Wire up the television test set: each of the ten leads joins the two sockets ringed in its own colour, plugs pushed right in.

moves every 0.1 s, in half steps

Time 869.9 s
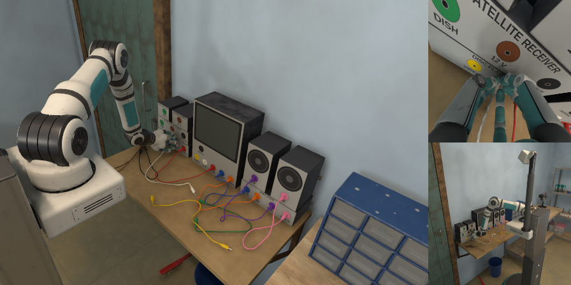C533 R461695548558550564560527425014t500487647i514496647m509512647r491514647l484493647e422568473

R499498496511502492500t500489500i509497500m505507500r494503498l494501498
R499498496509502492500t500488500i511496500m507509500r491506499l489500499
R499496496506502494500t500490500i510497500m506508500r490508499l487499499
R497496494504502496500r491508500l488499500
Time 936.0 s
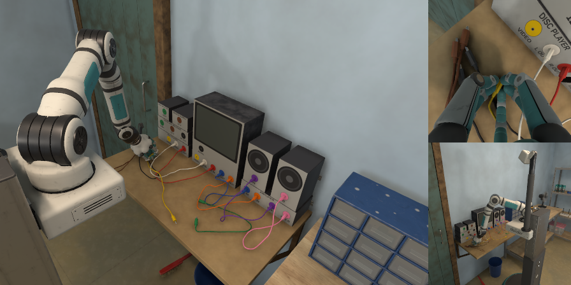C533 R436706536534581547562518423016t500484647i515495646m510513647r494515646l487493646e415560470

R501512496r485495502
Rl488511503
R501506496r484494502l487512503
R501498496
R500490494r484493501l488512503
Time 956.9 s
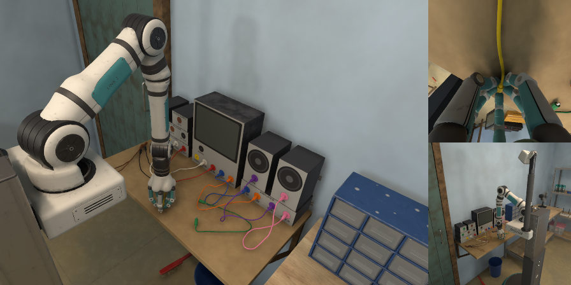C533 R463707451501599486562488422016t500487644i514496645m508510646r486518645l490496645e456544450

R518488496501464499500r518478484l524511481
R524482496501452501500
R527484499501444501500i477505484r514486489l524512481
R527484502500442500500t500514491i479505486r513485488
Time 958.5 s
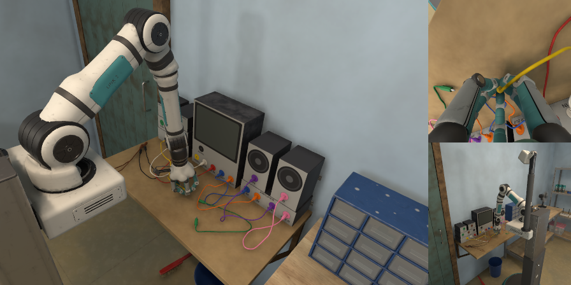C533 R485700466514599502570489570011t500490643i510496643m509508645r491515644l490496645e459539444

R519500526500450500500
R518500527500454500500
R515504524500458500500
R514504523501462501500
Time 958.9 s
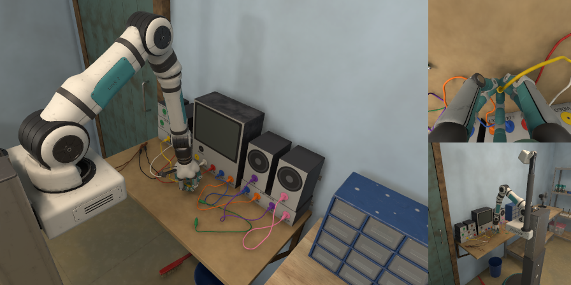C533 R488701473513599506543489590010t500490643i510496643m509508646r491515644l490496645e461541445

R514504523501462501500
R514506523501460499500
R512508524501460499500
R514510526500460500500
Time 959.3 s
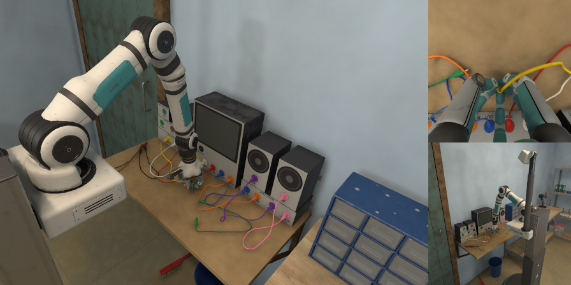C533 R491703479510599510515489598010t500490643i510496643m509508646r491515644l490496645e463544446

R515512527500460500500
R512516521500466500500
R508518514500476500500
R505514509501486501500
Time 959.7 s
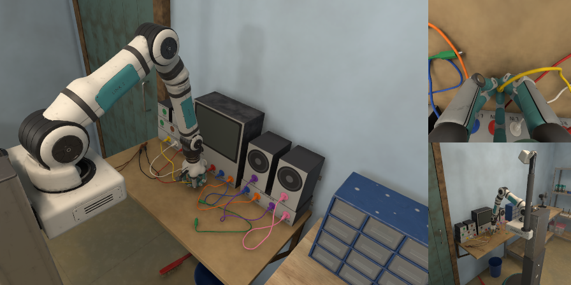C533 R494705484508599512494489599010t500489644i511495644m510507645r491514643l490496645e465548447

R503514503501492501500
hold
hold
hold
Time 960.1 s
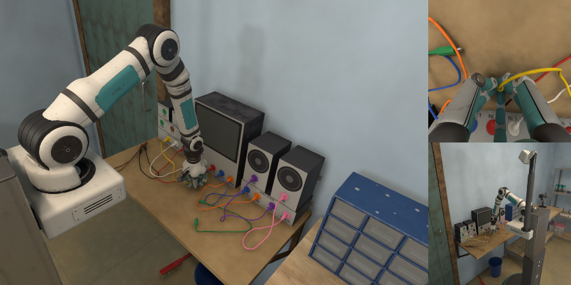C533 R494706484508599513491487599011t500489644i511494644m511506645r492515642l491496644e465549447

hold
hold
hold
hold
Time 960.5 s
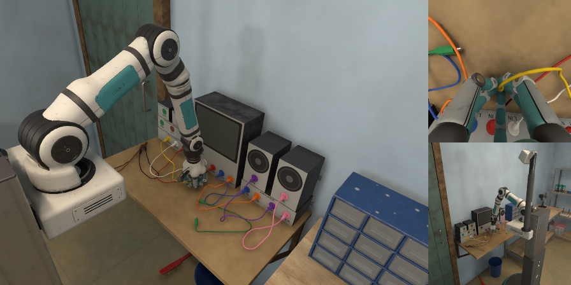C533 R494706484508599513491487599011t500489644i511494644m511506645r493515642l491496644e465549447

hold
hold
hold
hold
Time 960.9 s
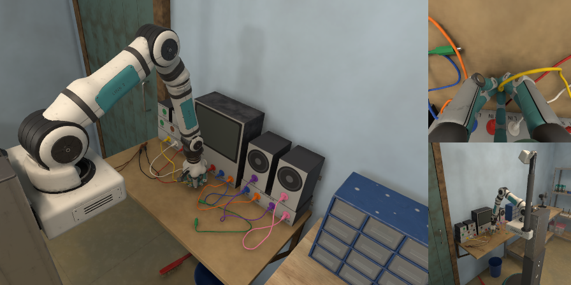C533 R494706484508599513491487599011t500489644i511494644m511506645r493515642l491497644e465549447

hold
hold
hold
hold
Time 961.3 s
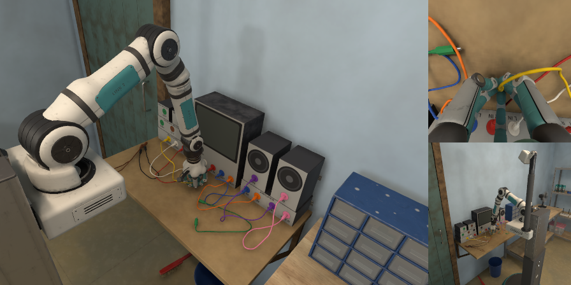C533 R494706485508599513491487599011t500489644i511494644m511506645r493515642l491497644e465549447

hold
hold
hold
hold
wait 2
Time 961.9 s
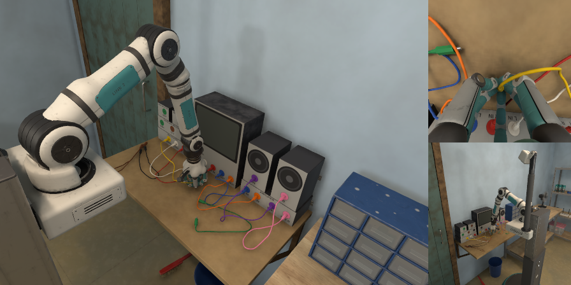C533 R495706485508599513491487599011t500489644i511493644m511506645r493515642l491497644e465549447

hold
hold
hold
hold
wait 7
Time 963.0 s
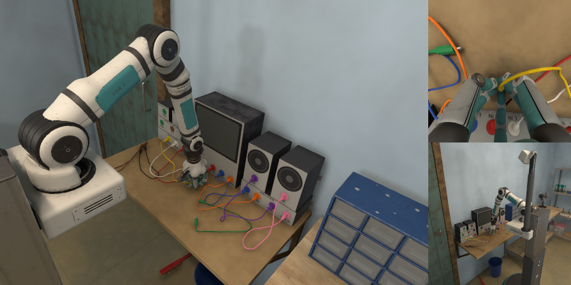C533 R495706485508599513491487599011t500489644i511493644m511505645r494515642l491497644e465549447

hold
hold
hold
hold
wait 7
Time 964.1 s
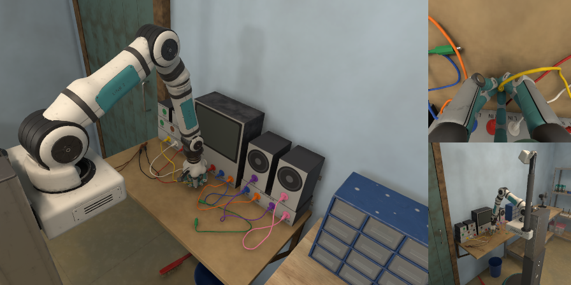C533 R495706485508599513491487599011t500489644i511493644m511505645r494515642l491497644e465549447

hold
hold
hold
hold
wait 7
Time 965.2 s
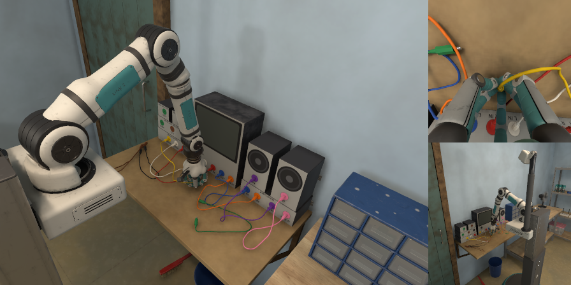C533 R495706485508599513491487599011t500489644i511493644m512505645r494515642l491497644e465549447

R500498497500500500500
hold
hold
hold
hold
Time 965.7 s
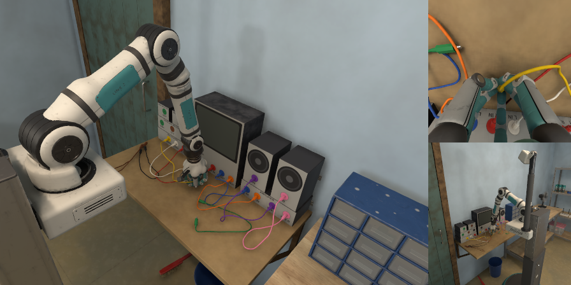C533 R495706485508599514491487599010t500490643i511494644m512505645r494515642l491497644e465549447

R500498497500500500500
hold
hold
Ri478510483l524508482
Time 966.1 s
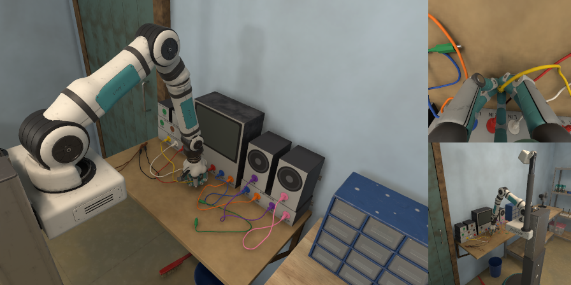C533 R495705485508599514491487599010t500490643i511494644m512505645r494515643l491497644e465549447

Rt500513491i480510484m482481481r509482488l522507483
Rt500504497i490506493m489491490r504490495l511503492
Rt500491501i506501500m500506498r496501501l493498500
Rt500485503i514499503m506514501r492506504l485495503
Ri515498503m506515502r490507504l483495503
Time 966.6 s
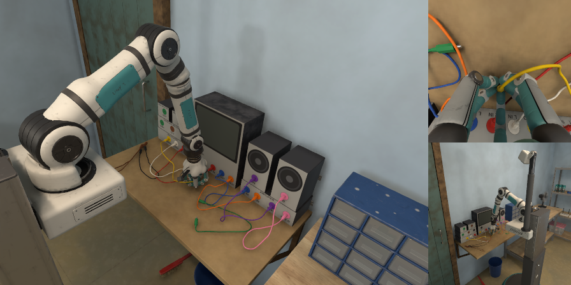C533 R495705485508599514491487599019t500482644i516494645m513510644r491516643l486495644e465549447

Ri513498502m503514502r491507504
Ri505499501m500506501r496503501l495498501
Ri501500500r500501500
R499500496i498500500m499499500r501499500l501500500
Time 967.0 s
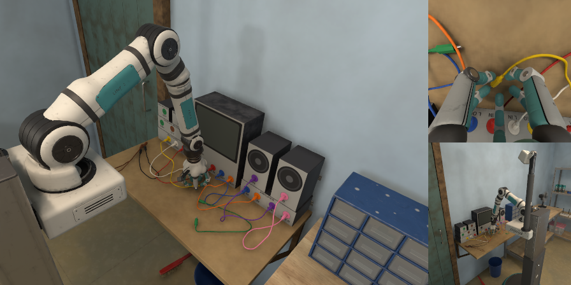C533 R495706485508599514491487599037t500474646i527492647m516522647r484522647l474491647e465549447

R497506494499500501500
R497508491496500501500
R499502493
R499496496
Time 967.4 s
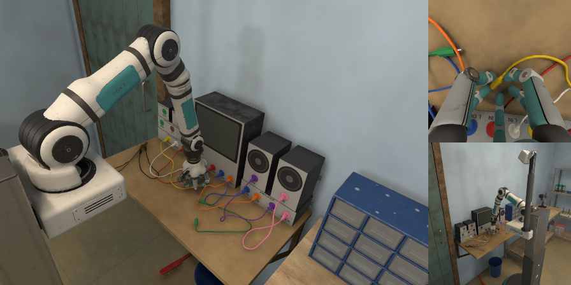C533 R494706484508599512491489599035t500475646i524493646m515521646r485521647l475492647e465550447

R500488497t500498501
R500476497
R499460499
R499448499
